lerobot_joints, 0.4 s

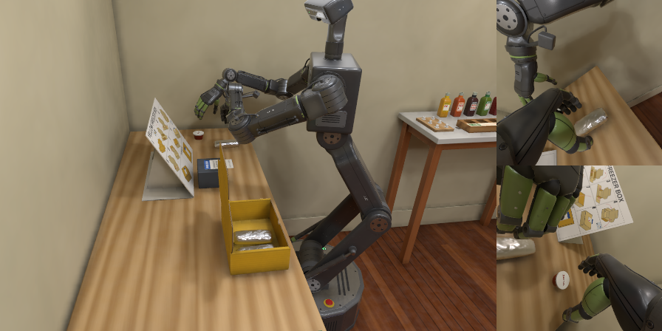R joints 37 45 -25 90 63 -68 -45, 573 -311 927, 28 -19 -94, 56 83 0, 85, tips 15 -3 124, 21 97 125, 4 96 125, -13 97 121, -27 95 107. L joints 62 -2 -73 84 54 -65 9, 426 -197 926, 0 -1 -100, -35 94 -1, 59, tips 15 -10 124, 21 -84 125, 4 -84 125, -12 -84 121, -27 -86 109. Torso joints 453. Base. Camera 170 1398 1565, 10 -88 -47, -99 -12 2
{"right_j1.pos": 37.4, "right_j2.pos": 44.9, "right_j3.pos": -25.0, "right_j4.pos": 89.9, "right_j5.pos": 63.0, "right_j6.pos": -67.6, "right_j7.pos": -44.7, "right_grip.pos": 89, "right_thumb_x.pos": 14.9, "right_thumb_y.pos": -3.5, "right_thumb_z.pos": 124.3, "right_index_x.pos": 21.3, "right_index_y.pos": 96.7, "right_index_z.pos": 125.2, "right_middle_x.pos": 3.9, "right_middle_y.pos": 96.5, "right_middle_z.pos": 125.3, "right_ring_x.pos": -12.8, "right_ring_y.pos": 96.9, "right_ring_z.pos": 121.5, "right_little_x.pos": -27.0, "right_little_y.pos": 94.7, "right_little_z.pos": 107.1, "left_j1.pos": 61.9, "left_j2.pos": -1.7, "left_j3.pos": -72.8, "left_j4.pos": 83.9, "left_j5.pos": 54.0, "left_j6.pos": -65.5, "left_j7.pos": 8.6, "left_grip.pos": 62, "left_thumb_x.pos": 15.4, "left_thumb_y.pos": -9.6, "left_thumb_z.pos": 124.2, "left_index_x.pos": 20.9, "left_index_y.pos": -84.2, "left_index_z.pos": 125.4, "left_middle_x.pos": 4.0, "left_middle_y.pos": -83.9, "left_middle_z.pos": 125.2, "left_ring_x.pos": -12.1, "left_ring_y.pos": -84.4, "left_ring_z.pos": 121.5, "left_little_x.pos": -27.1, "left_little_y.pos": -86.4, "left_little_z.pos": 109.5, "t1.pos": 453.5, "forward.pos": 0.0, "left.pos": 0.0, "turn_left.pos": 0.0}

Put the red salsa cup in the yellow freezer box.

{"right_j1.pos": 39.3, "right_j2.pos": 42.2, "right_j3.pos": -26.4, "right_j4.pos": 84.8, "right_j5.pos": 62.2, "right_j6.pos": -66.4, "right_j7.pos": -47.1, "right_grip.pos": 89, "right_thumb_x.pos": 14.9, "right_thumb_y.pos": -3.4, "right_thumb_z.pos": 124.3, "right_index_x.pos": 21.2, "right_index_y.pos": 96.9, "right_index_z.pos": 125.2, "right_middle_x.pos": 4.0, "right_middle_y.pos": 96.7, "right_middle_z.pos": 125.3, "right_ring_x.pos": -12.7, "right_ring_y.pos": 97.1, "right_ring_z.pos": 121.5, "right_little_x.pos": -27.3, "right_little_y.pos": 98.0, "right_little_z.pos": 105.4, "left_j1.pos": 64.4, "left_j2.pos": -4.3, "left_j3.pos": -76.4, "left_j4.pos": 76.8, "left_j5.pos": 57.1, "left_j6.pos": -60.5, "left_j7.pos": 7.0, "left_grip.pos": 79, "left_thumb_x.pos": 15.4, "left_thumb_y.pos": 0.9, "left_thumb_z.pos": 124.2, "left_index_x.pos": 21.0, "left_index_y.pos": -94.7, "left_index_z.pos": 125.4, "left_middle_x.pos": 4.1, "left_middle_y.pos": -94.4, "left_middle_z.pos": 125.1, "left_ring_x.pos": -12.1, "left_ring_y.pos": -94.9, "left_ring_z.pos": 121.5, "left_little_x.pos": -28.1, "left_little_y.pos": -95.9, "left_little_z.pos": 106.5, "t1.pos": 453.4, "forward.pos": 0.1, "left.pos": 0.6, "turn_left.pos": 0.0}
